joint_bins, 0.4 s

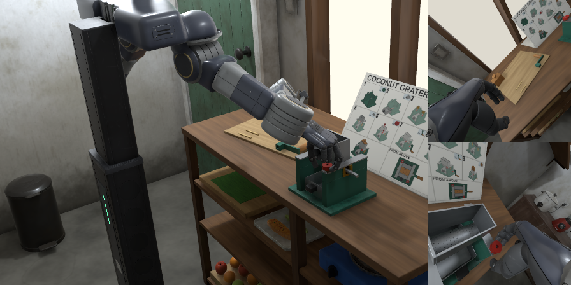R joints 73 70 -117 120 24 -94 116, 379 -324 149, 0 0 -100, 52 -85 0, 36, tips 15 23 124, 25 74 126, 7 73 126, -10 40 66, -22 39 60. L joints 107 45 -58 134 73 -103 -5, 306 333 306, 0 0 -100, -98 20 0, 33, tips 15 -23 124, 23 -71 126, 7 -71 126, -10 -41 66, -21 -39 60. Torso joints 700. Base. Camera -478 -1396 870, 40 82 -42, 87 -48 -10

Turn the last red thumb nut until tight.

105 126 149 97 140 133 115 85 128 128 128 128 128 128 128 127 128 128 128 128 128 128 128 125 128 126 126 125 130 128 87 128 128 128 128 128 128 128 128 128 128 128 128 128 128 128 129 128 128 128
